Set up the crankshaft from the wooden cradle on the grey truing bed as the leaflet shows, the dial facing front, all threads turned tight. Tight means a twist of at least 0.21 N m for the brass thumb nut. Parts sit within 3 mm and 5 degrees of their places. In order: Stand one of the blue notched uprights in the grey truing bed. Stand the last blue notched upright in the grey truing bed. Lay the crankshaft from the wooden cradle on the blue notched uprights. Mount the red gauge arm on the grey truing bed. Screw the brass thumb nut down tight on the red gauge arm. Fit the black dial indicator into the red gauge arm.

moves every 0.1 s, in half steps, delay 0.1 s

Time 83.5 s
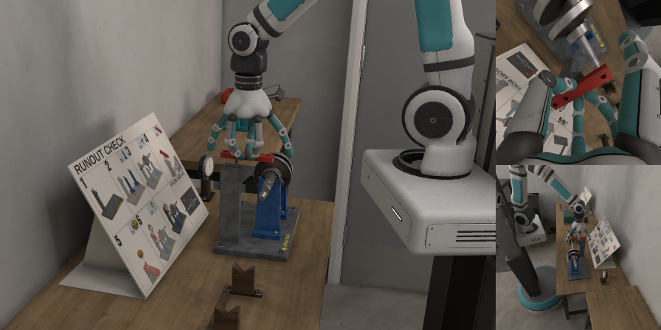C520 R502607561502600501480501402019t500482643i589471645m510514643r490514643l410471645e573483524

R500508500
R502508502
R502508502m505484493r497481491
R502508500
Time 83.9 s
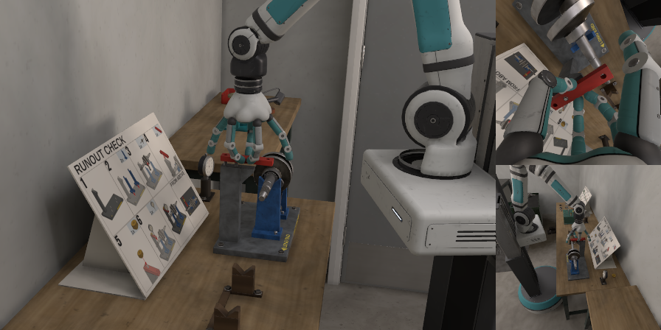C520 R502609561502600501480501402019t500482643i589471645m510514643r490514643l410471645e571483525

R500508500
R500508500
R500508500
R500506500
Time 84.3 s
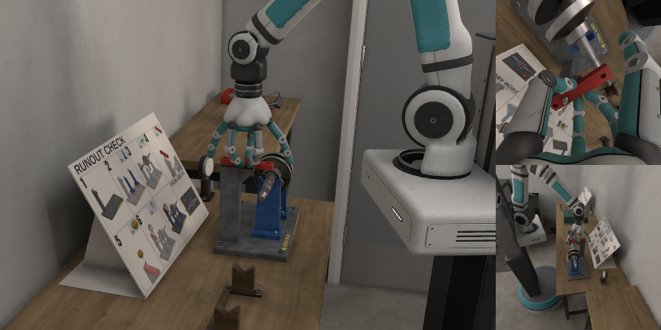C520 R502612561502600501480501402019t500482643i589471645m511514643r490514643l410471645e570483526

R500504500t499522484
hold
hold
R500498500
hold
Rt500524483m504485494r496481491
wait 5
Rt500517489m502490496r497486494
Rt500505497m501497499r499496499
